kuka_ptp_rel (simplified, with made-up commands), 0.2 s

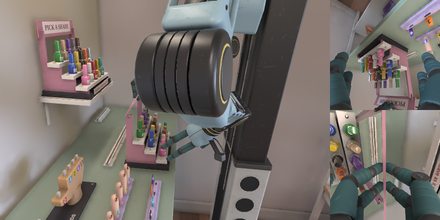R joints -33 22 -42 138 -31 -77 45, 274 -107 244, 52 -2 -85, 85 2 52, 0, tips 18 -8 130, 19 6 129, -19 6 131, -19 -8 130. L joints 20 51 -125 122 -52 -58 -6, 93 76 153, 41 -49 -77, 76 64 0, 112, tips 19 66 131, 19 -66 131, -19 -66 131, -19 66 131. Torso joints 932. Base. Camera 127 686 511, 5 -93 -37, -100 -8 6

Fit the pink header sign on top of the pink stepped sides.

R: PTP_REL {A1 0.24, A2 0.97, A3 0.04, A4 0.17, A5 0.54, A6 0.00, A7 0.66}
L: PTP_REL {A1 -0.03, A2 -0.06, A3 0.01, A4 -0.07, A5 0.01, A6 -0.01, A7 0.01}
